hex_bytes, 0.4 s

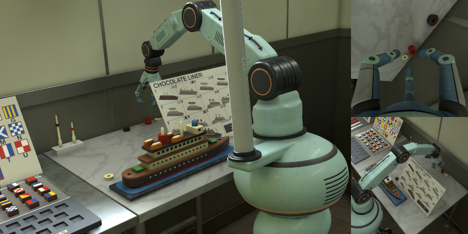R -147 484 1797, -15 96 23, -65 -27 71, 47, tips 0 -31 147, 27 16 146, -27 15 146. Base. Camera 1430, -2 30 95, 100 6 0

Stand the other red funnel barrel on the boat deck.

6EA998B137D7804888ABB800800800800800800800800800800800800
